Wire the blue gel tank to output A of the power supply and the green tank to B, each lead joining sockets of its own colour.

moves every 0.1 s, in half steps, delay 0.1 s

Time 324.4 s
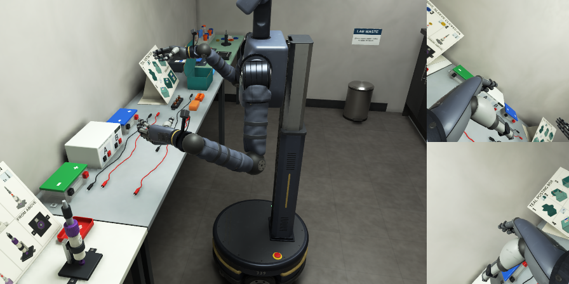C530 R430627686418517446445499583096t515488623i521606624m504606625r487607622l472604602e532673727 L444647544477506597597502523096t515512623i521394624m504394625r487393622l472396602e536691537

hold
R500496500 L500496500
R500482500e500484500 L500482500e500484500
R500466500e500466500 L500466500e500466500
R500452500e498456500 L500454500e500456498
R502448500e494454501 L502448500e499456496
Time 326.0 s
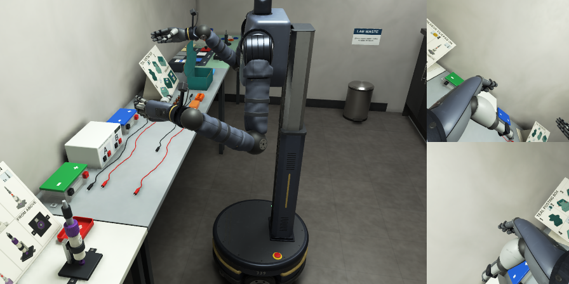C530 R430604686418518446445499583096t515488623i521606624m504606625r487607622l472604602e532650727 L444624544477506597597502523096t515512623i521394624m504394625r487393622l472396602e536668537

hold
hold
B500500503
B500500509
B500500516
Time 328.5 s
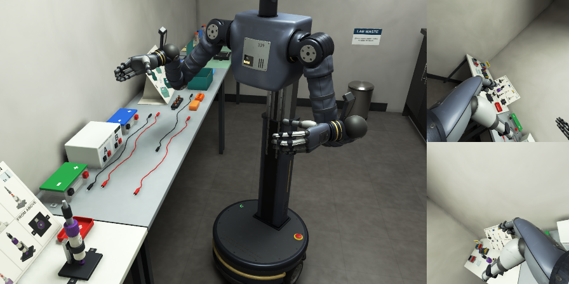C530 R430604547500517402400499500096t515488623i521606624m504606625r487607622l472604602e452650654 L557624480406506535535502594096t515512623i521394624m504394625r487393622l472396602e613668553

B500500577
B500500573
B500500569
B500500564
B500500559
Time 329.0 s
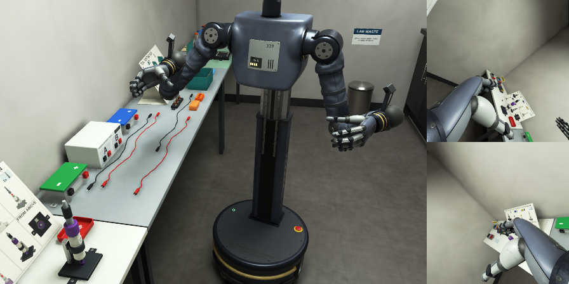C530 R451604518524517405403499475096t515488623i521606624m504606625r487607622l472604602e446650629 L590624484401506511511502599096t515512623i521394624m504394625r487393622l472396602e626668566

B500500553
R498500502 B500500546
L498500500 B500500540
B500500534
B500500527
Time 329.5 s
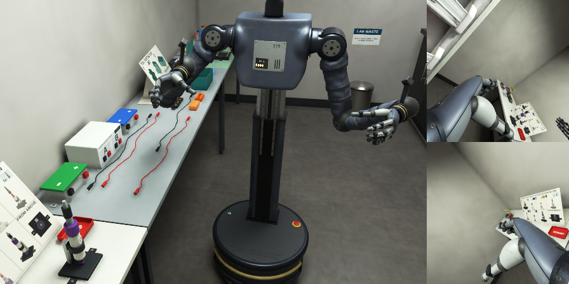C530 R471604499542517411409498457096t515488623i521606624m504606625r487607622l472604602e446650605 L615624492401506492492502600096t515512623i521394624m504394625r487393622l472396602e635668582

R500500502 B500500519
L498498500 B500500512
R498500502 L496498499
hold
hold
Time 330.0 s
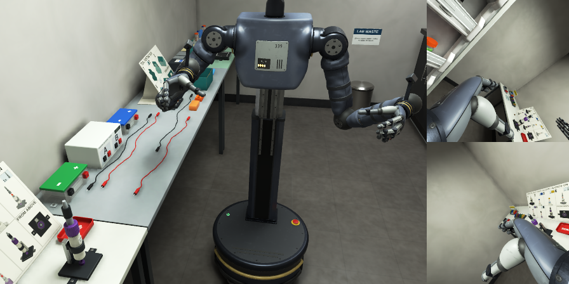C530 R476604496545517413411499454096t515488623i521606624m504606625r487607622l472604602e446650601 L619624494401506488488502599096t515512623i521394624m504394625r487393622l472396602e636668585

hold
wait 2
Ri499500500m500493500r500499500
Ri497500500m500467494r500480501l501492504
Ri495500500m501445473r501448487l503463506
Rm502451457r502438457l507439486
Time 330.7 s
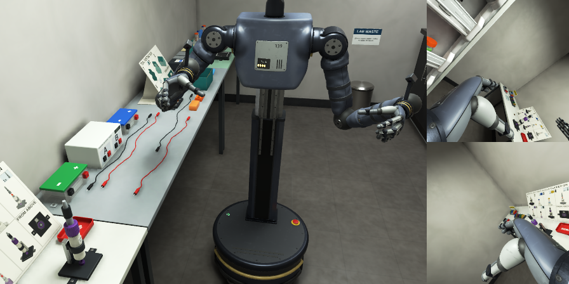C530 R476604496545517412411499454096t515488623i520606624m504593625r487600622l472602603e446650601 L619624494401506488488502599096t515512623i521394624m504394625r487393622l472396602e636668585

Ri497500500m502474462r502461448l506448460
Rm501493480r502488463l504476456
Rm500498493r501499488l500497472
Rm500500495r500500498l500500492
R498502500t500504501i500492501m500500496r500500497l500501496
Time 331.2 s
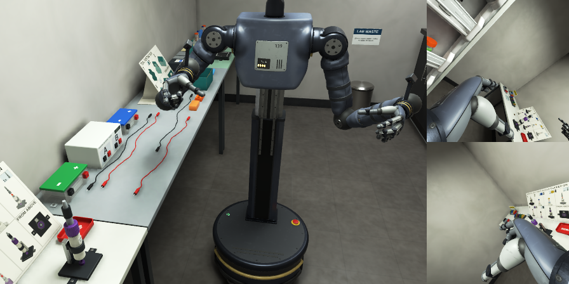C530 R476604496545517412411499454071t515488623i515605624m506544578r490540569l479538563e446650601 L619624494401506488488502599096t515512623i521394624m504394625r487393622l472396602e636668585

R487508504t500512501i500484500
R475516508502502500500t500513501i500485496
R456530514506506503500t500511498i500486487
R441542518509508505500t500510493i501488484
R432556522513510506500t500512485i501490488e481480572
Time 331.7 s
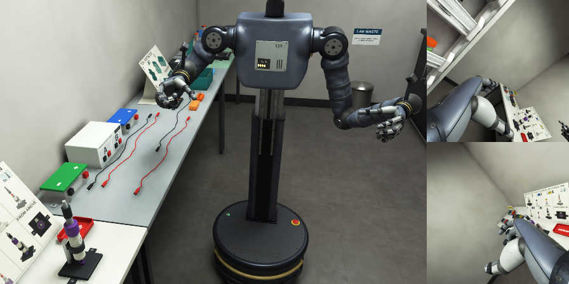C530 R471608497543519412410499456047t515502624i515585619m506544575r490540566l478539559e445650607 L619624494401506488488502599096t515512623i521394624m504394625r487393622l472396602e636668585

R427564528515512506500t500511485i501490495
R425570529515512506500t501511489i501490499
R429572532515512506500t501511495i500495500
R431574532515512506500t501510499i500496500
R433576532516512504500t500502500i500498500e510490554
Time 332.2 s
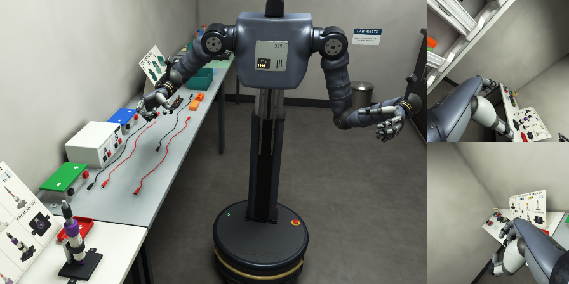C530 R451625504533533412407499464021t517520607i517569608m506544574r490540566l478539559e443646627 L619624494401506488488502599096t515512623i521394624m504394625r487393622l472396602e636668585

R434576533516512504500t500499500e509490548
R436578533516514504500t500501500e512494542
R440580536518514505500t501504500
R442580536518514505500t501503499i501496499m500500499r500500499
R442580538518514505500t500502500i500499500m501500500
